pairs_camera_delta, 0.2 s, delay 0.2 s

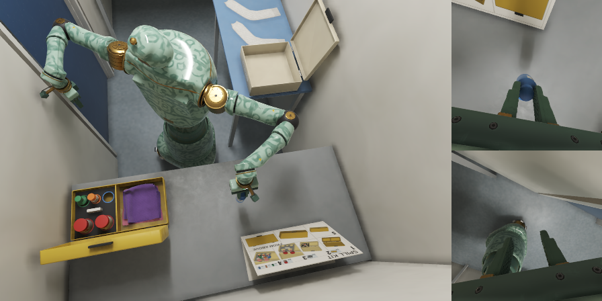R -723 -235 1267, -7 37 93, -75 -63 19, 46. L 73 194 1142, 0 57 82, -97 18 -13, 23. Base. Camera 1304, 7 -37 -93

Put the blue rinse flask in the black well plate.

R: position x=+0 y=+0 z=+0 rotation rx=+0.0 ry=+0.1 rz=+0.0 | L: position x=-120 y=-5 z=-9 rotation rx=-0.9 ry=+4.4 rz=+11.4 grip=-22 | base forward=+0 left=+0 turn_left=+0.0
